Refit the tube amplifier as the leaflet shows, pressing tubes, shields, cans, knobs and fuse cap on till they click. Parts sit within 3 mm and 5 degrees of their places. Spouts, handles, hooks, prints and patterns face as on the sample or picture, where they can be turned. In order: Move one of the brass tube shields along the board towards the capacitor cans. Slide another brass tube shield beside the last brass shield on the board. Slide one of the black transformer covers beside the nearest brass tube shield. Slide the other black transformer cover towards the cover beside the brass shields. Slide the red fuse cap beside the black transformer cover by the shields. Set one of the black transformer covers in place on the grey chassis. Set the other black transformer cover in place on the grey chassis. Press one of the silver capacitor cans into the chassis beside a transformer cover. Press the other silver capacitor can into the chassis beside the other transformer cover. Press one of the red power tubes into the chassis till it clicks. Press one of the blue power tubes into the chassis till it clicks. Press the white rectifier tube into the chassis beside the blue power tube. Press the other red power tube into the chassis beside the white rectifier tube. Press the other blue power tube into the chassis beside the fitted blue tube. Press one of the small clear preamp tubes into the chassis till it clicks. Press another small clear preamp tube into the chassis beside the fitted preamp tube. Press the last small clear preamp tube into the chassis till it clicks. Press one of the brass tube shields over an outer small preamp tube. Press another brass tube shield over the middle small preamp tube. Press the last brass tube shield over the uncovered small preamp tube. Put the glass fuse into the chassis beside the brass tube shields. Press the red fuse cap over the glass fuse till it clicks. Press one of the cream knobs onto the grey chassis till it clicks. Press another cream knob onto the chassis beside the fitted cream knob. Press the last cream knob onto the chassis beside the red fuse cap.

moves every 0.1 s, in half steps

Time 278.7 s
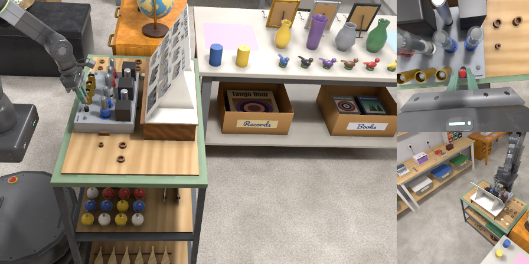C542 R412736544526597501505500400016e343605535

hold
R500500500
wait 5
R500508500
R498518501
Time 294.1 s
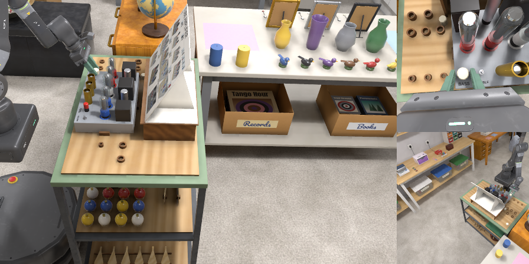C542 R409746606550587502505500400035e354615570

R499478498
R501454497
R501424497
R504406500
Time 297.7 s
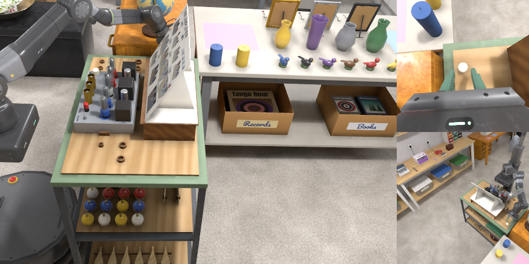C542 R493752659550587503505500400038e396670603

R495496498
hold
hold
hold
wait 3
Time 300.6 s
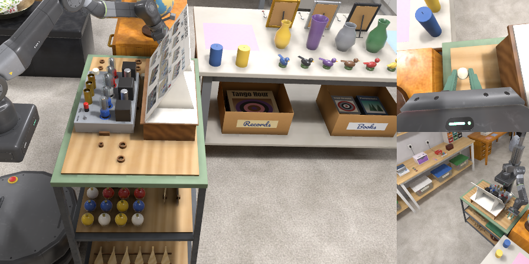C542 R486742653550586503506500400026e390655598

R415464434
R415466434
R415466434
R415466434
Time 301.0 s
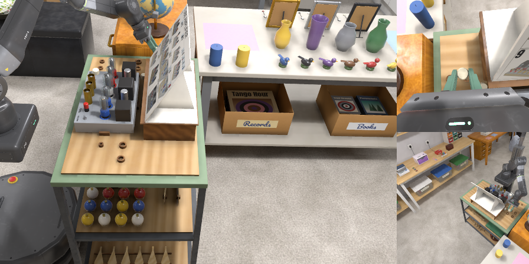C542 R468735639550586503506500400026e379635588

R415466434
R415466434
R415466434
R417466433
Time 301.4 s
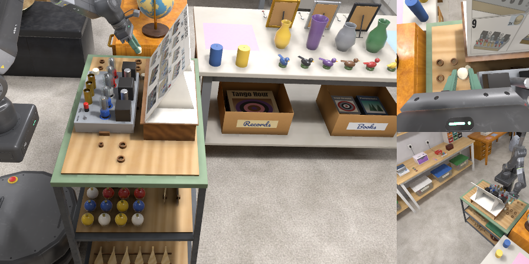C542 R452729627550586503506500400026e366621576

R417466433
R416466436
R416466436
R417466433
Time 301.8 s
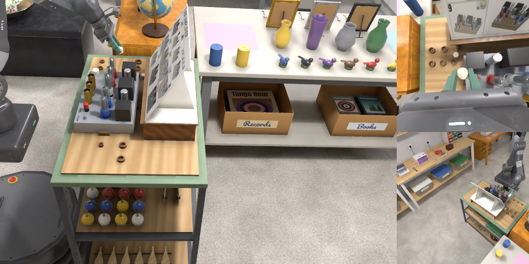C542 R433721612550586503506500400026e353611561

R417468433
R417472433
R419484437
R437524451
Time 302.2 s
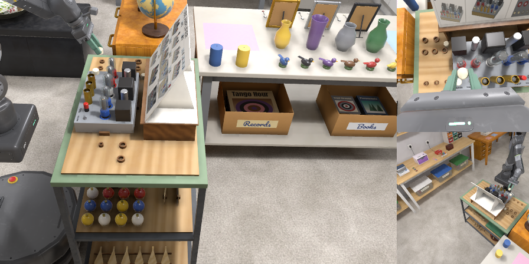C542 R415715598550586503506500400026e339605545

R460568468
R484594485
R496596495
R499578498
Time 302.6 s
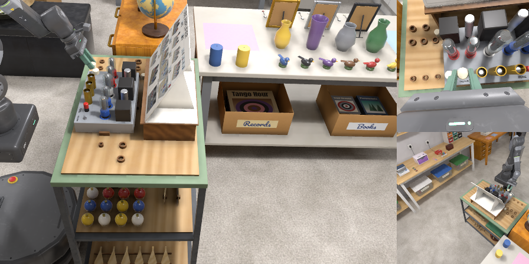C542 R410732594550587502505499400026e345608553

R497552499
R499524498
R499508498
hold
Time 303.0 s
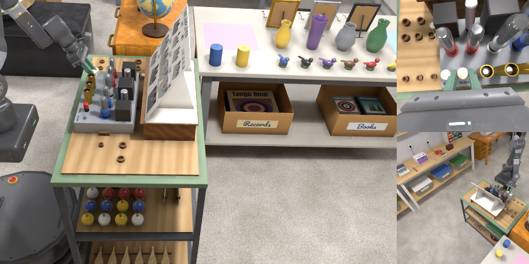C542 R409740594550587503506500400026e350610559

hold
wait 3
R502500499
hold
hold
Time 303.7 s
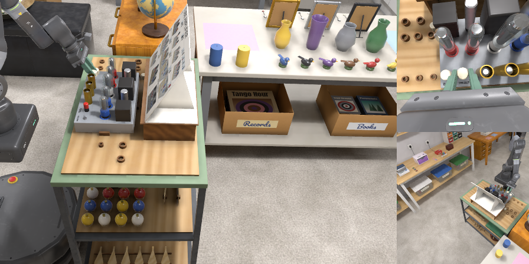C542 R410740594550587503505500400026e351610559

hold
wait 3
R501506497
R502516499
R502520499
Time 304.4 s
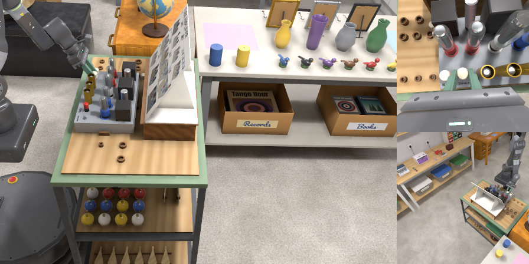C542 R410742594550587503505500400026e352611560

R499520498
R499520498
R502524499
R502520499
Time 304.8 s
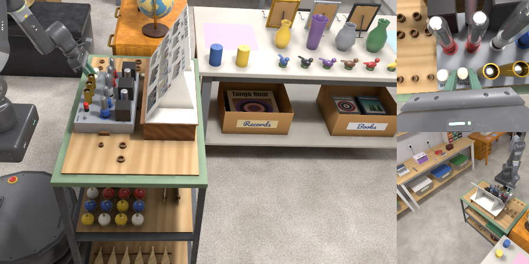C542 R410745594551586503506500400027e356613563

R502522499
R502524499501500502500
hold
hold
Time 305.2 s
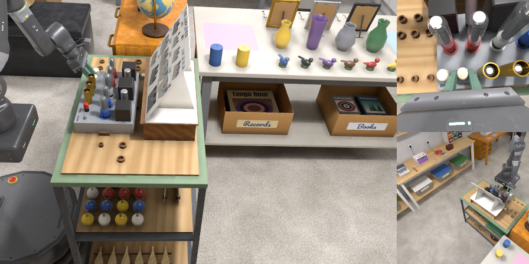C542 R410746594552585503506500400026e357613563

hold
R502512499
R502504499500500504510
R501502497500500504508
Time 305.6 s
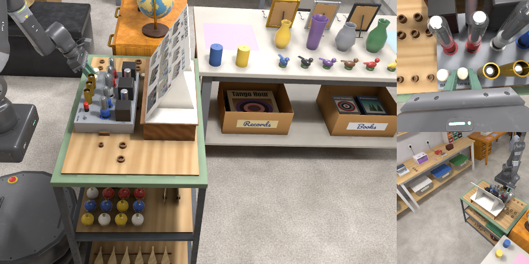C542 R410746594551586503506500400026e356613563

hold
R502500499
hold
R499498498
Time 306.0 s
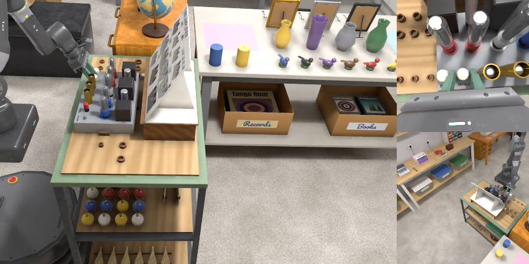C542 R410746594550587503506500400034e356613563

hold
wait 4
R499478498
R500454500
R499426498
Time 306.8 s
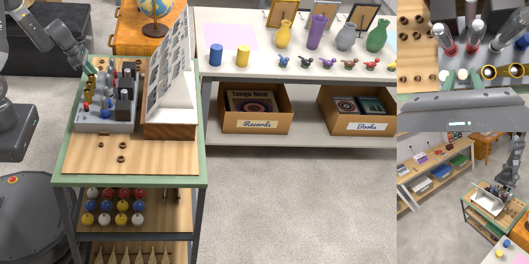C542 R410741594550587503506500400034e352611560

R502406499
R512398506500504500500
R526406518500510500500
R554442539498520501500
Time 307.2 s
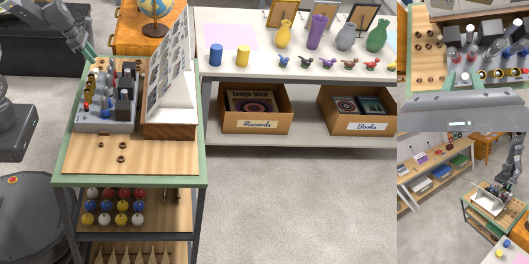C542 R413721596550586502503501400034e341606547

R577480554498528501503
R589506562499530498500
R591512561499530498500
R589514562500530500500
